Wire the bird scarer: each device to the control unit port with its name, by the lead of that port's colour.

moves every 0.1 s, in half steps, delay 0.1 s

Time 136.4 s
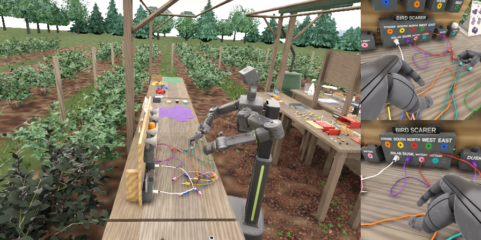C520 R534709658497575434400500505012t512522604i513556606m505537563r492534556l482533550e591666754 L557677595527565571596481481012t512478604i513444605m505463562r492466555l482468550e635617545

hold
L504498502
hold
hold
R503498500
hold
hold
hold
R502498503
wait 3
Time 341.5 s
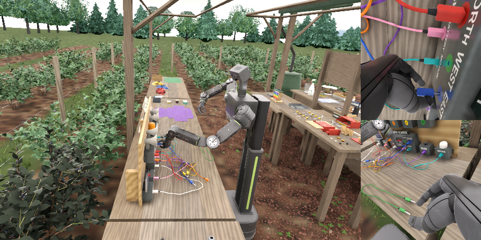C520 R566677780539566436409517463011t513522604i513556605m506536563r492534556l482533550e634610815 L471704661429534562466407513013t514479605i512443605m505464562r492466555l482467550e566676618

Li500501500
Lt499499500
hold
Ll501500500
Ll501500499
hold
Ll500500499
Ll500500499
L502498499500500503500
L508500501500504513500l500500499
L514504505498510524500
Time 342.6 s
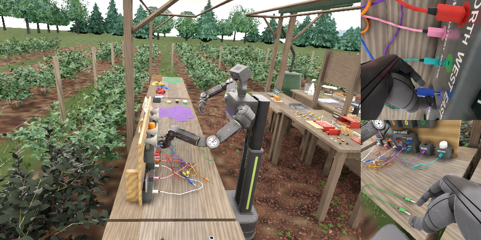C520 R566677780539566436409517463011t513522604i513556605m506536563r492534556l482533550e635610815 L472704662429533562468406513012t513478605i513443605m505464562r492466556l482467550e567676618

L520504507498514531500
L522506509498516537500
L524504509499514538500
L522504509499514538500
L518502507499510528500
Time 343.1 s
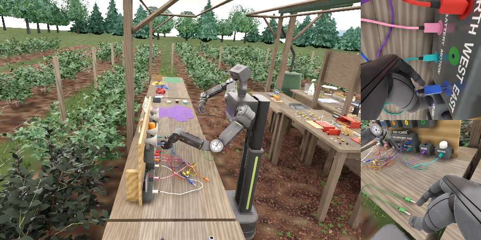C520 R566677780539566436409517463011t513522604i513556605m506536563r492534556l482533550e634610815 L475705664429518568492402517012t513478605i513443605m505464562r492466556l482467550e575683614

hold
hold
Lt500497500i500503500
Lt500495500i501506500
Lt500495500
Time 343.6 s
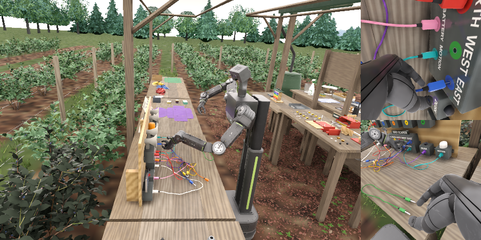C520 R566677780539566436409517463011t513522604i513556605m506536563r492534556l482533550e634610815 L476705664430513570499402517008t513476605i513446606m505464562r492466556l482467550e577684613

Lt500495500i501506500
Lt500495500i500506500
Lt499495500i500506500
Lt500495500i501507500
Lt500495500
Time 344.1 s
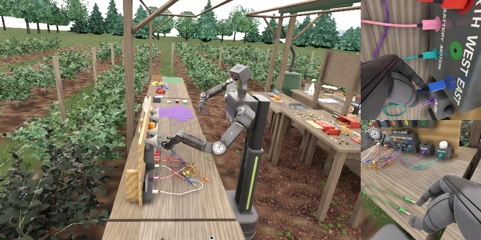C520 R566677780539566436409517463011t513522604i513556605m506536563r492534556l482533550e634610815 L476705664430513570499402517000t512469605i513452606m505464562r492466556l482467550e577684613

Lt500495500i500502499
Lt500493498i501509497r500500499
Lt501487495i502516494m500500498r500500497l500499498
L497500500t502483493i504521492m500500497l501500498
L493500498
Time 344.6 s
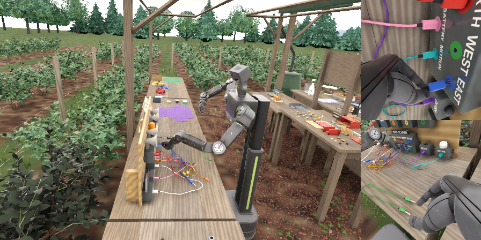C520 R566677780539566436409517463011t513522604i513556605m506536563r492534556l482533550e634610815 L476705665430513570499402517000t512466605i513455606m505464561r492466553l482467548e577684613

L490498497m500500497r500500498l501500498
L486498498m500500497r500500498
L483498498r500500498l500500498
L480498497
L476498495m500500497r500500498l500500498
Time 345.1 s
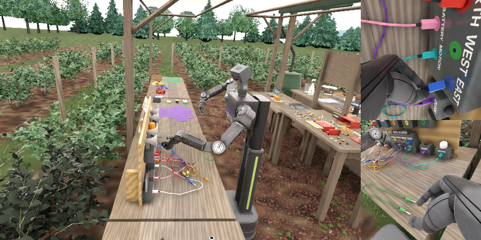C520 R566677780539566436409517463011t513522604i513556605m506536563r492534556l482533550e634610815 L476705665430513570499402517000t511466604i514455606m505464557r492466551l482467546e576684614

L475496496
L472496496
L476498498m500499498r500499498l500499499
L483498498
hold
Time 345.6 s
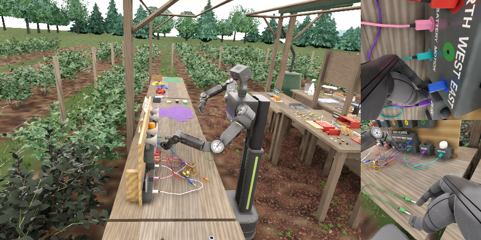C520 R566677780539566436409517463011t513522604i513556605m506536563r492534556l482533550e634610815 L473705664430513570499402517000t511466604i514455606m505463553r492466548l482466544e574683615

L486496498501500502500
hold
Lr500499499l500499499
hold
L490498497
L500498497
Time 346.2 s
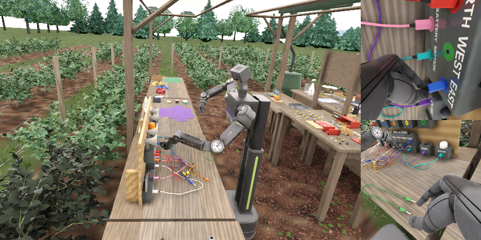C520 R566677780539566436409517463011t513522604i513556605m506536563r492534556l482533550e634610815 L473705664430513570499401517000t511466604i514455606m505463553r492465547l482465543e574683615

L512498499t503485494i503517493r499499500
L513498498t503491496i502511495m500500502r500500501l500500501e510504487
L513498498t502503499i500498499m500500505r500501503l500501502
Lt501510500i499489500m500499507r500501505l501502506
Lt500511500i499487500m500501507r500501504l500501504
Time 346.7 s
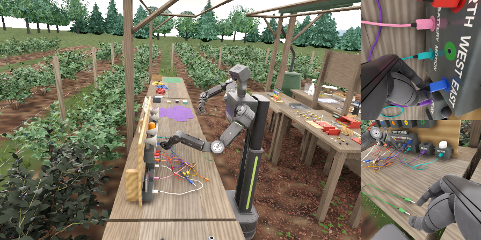C520 R566677780539566436409517463011t513522604i513556605m506536563r492534556l482533550e634610815 L474705664430513570499401517002t513471604i513451605m505462559r492465551l482467546e575683613

Lt500510500i499488500m500502504r500501504l500501503
Lt499505500i499495500m500501503r500500504l500500502
Lt500501500r500500504
L502498496i500501500r500500505
L509492478498500501500l501500501
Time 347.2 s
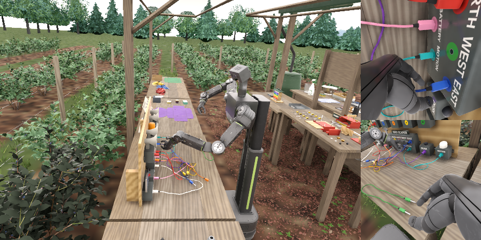C520 R566677780539566436409517463011t513522604i513556605m506536563r492534556l482533550e634610815 L475705664430513570499401517012t513478604i513443605m505464562r492466556l482467549e576683613

L523486460497502502500
L554484455490510507500
L586488465484518512500
L615496493476530521500r500500499
L634504522469540526500r500500498e581512434
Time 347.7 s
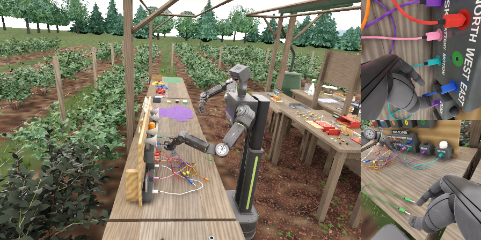C520 R566677780539566436409517463011t513522604i513556605m506536563r492534556l482533550e635610815 L486703658435515574506403524011t513478604i513444605m505464563r492466558l483467550e585685604

L636510551463546530500e572510449
L628514571458550534500r500500498e556510465
L616518585455550536500e542512486
L607518595453552538500e527514502
L597520599454550539500e516516515
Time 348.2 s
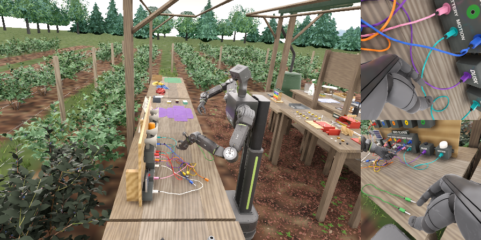C520 R566677780539566436409517463011t513522604i513556605m506536563r492534556l482533550e634610815 L510707672456526586537418544011t513478604i513444605m505464563r492466556l482467550e596688597

L589518601454550539500
L584520602454548539500
L583520603454548539500
L583522603454548539500
L583520608454548542500e490520550
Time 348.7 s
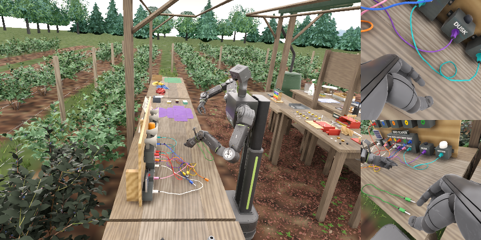C520 R566677780539566436409517463011t513522604i513556605m506536563r492534556l482533550e634610815 L528712692476545586571448547011t513478604i513444605m505464563r492466556l482467550e597692604

L584522605453548540500
L584524605454546539500
L581526597456544538500
L576524591461542534500e486514561
L568520577466536531500e485510554
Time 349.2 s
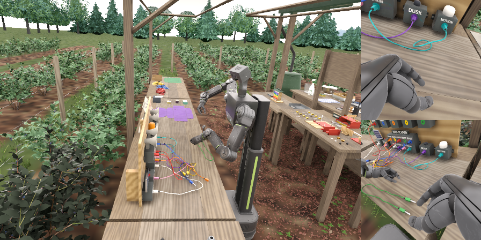C520 R566677780539566436409517463011t513522604i513556605m506536563r492534556l482533550e634610815 L544718712486565575593483532011t513478604i513444605m505464563r492466556l482467550e595696616

L557516562471530524500
L541512544479522518500
L530508530486514511500
L518502517492508506500
hold
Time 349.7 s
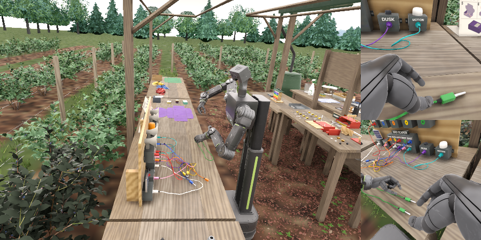C520 R566677780539566436409517463011t513522604i513556605m506536563r492534556l482533550e634610815 L552720722488574566598499519011t513478604i513444605m505464563r492466556l482467550e593697623

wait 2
L502500499
hold
L501500502
L500498513
L497502530
L494514545500498500500
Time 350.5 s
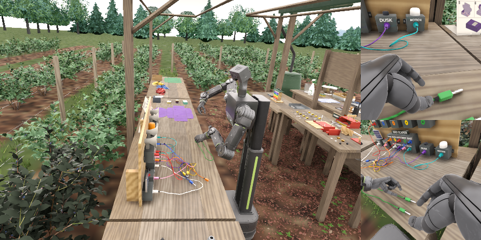C520 R566677780539566436409517463011t513522604i513556605m506536563r492534556l482533550e634610815 L552721723488574566598499519011t513478604i513444605m505464563r492466556l482467550e593697625

L492528553500496500500e498506557
L495538544e502504549
L497538530e502504533
L500532513e505502516
L501524504
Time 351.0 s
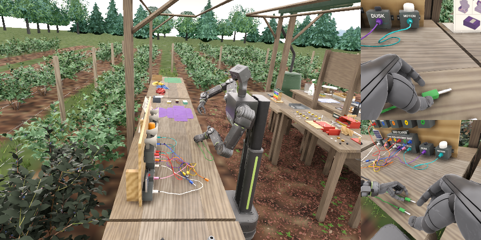C520 R566677780539566436409517463011t513522604i513556605m506536563r492534556l482533550e634610815 L550727732487575565598499520011t513478604i513444605m505464563r492466556l482467550e593698633

hold
hold
hold
Lt500498500i500502500
Lt500495500i500505500
hold
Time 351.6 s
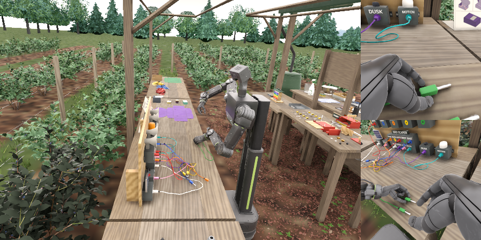C520 R566677780539566436409517463011t513522604i513556605m506536563r492534556l482533550e634610815 L550729732487574565598499520010t513477604i513444605m505464563r492466556l482467550e594698634

Lt500496500i500505500
Lt500496500i501505500
Lt500496500i501505500
Lt500497499i500503499
Lt501490496i502511496m500500498r500500498l500500499
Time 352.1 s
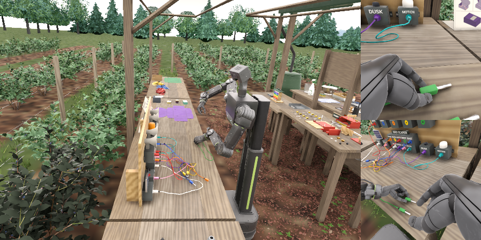C520 R566677780539566436409517463011t513522604i513556605m506536563r492534556l482533550e634610815 L550729732487574565598499520003t513472605i513450606m505463563r492466556l482467550e594698634

Lt502482493i503518492m500500497l500500498
Lt502480492i504519491r500500497
Lt502480492i503520491m500500497l500500498
Li504519492m500500497r500500498l501500498
Lr500500498
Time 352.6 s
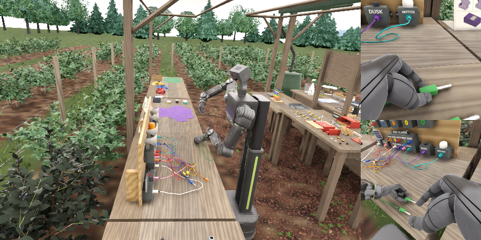C520 R566677780539566436409517463011t513522604i513556605m506536563r492534556l482533550e634610815 L550729732487574565598499520001t513471604i513451605m505463559r492466553l482467547e594698634

Lm500500497r500500498l500500498
hold
Lm500500497r500500498l500500498
hold
L502496499m500500498r500500498l500499498
L503486500501500502500
L503470500503502500500
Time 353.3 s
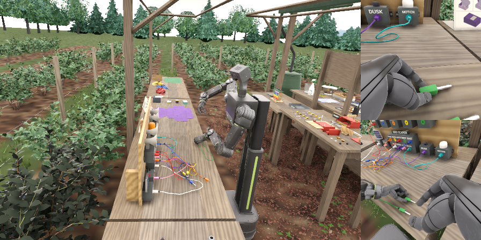C520 R566677780539566436409517463011t513522604i513556605m506536563r492534556l482533550e634610815 L550729732487574565598499520001t513471604i513451605m506463554r492467549l482466544e594698634

L498448494509502498500m500499499r500499499l500499499
L487430482515500494500e482490476
L473416468523498490500e477486460
L460408453528496487500e473482448
L448400437532492483500r499499499e475480436
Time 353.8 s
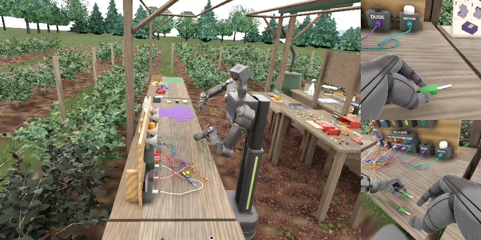C520 R566677780539566435409517463011t513522604i513556605m506536563r492534556l482533550e634610815 L548717730489569572598494520002t513471604i513451605m506462553r492466548l482465543e591697628

L440398423537486480500e477476432
L434400412539480476500e482474429
L432410403540474470500
L432426396539470466500
L434442392538466464500
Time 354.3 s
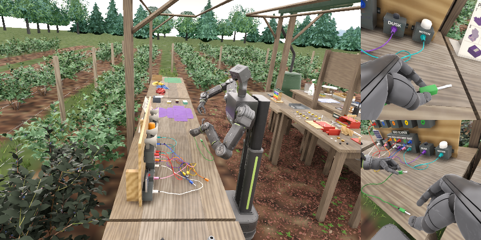C520 R566677780539566435409517463011t513522604i513556605m506536563r492534556l482533550e634610815 L535698714490551585592472527002t513471604i513451605m506462553r491465547l482465543e588692614

L437460390536462461500e511482442
L440472390534460459500e515484446
L443482390534458459500e517486452
L444490392533458460500e519488458
L445498394532456459500e518490464
